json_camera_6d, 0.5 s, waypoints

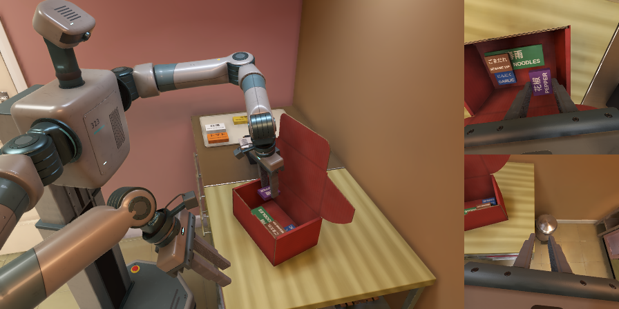R -19 256 679, 63 63 46, 4 56 -83, 30. L 128 117 1062, 16 77 62, -48 -49 73, 47. Base. Camera 1745, -2 -83 -56
{"right": {"position": [-0.019, 0.256, 0.679], "rotation": [0.778, -0.535, -0.329, 0.039, 0.563, -0.826], "gripper": 0.030}, "left": {"position": [0.128, 0.117, 1.062], "rotation": [-0.861, 0.417, -0.290, -0.481, -0.489, 0.728], "gripper": 0.047}, "base": [0.000, 0.000, 0.000]}

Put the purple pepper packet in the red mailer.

{"right": {"position": [-0.019, 0.257, 0.679], "rotation": [0.778, -0.536, -0.328, 0.039, 0.562, -0.826], "gripper": 0.030}, "left": {"position": [0.145, 0.186, 1.119], "rotation": [-0.859, 0.425, -0.286, -0.483, -0.486, 0.728], "gripper": 0.044}, "base": [0.000, 0.000, 0.000]}
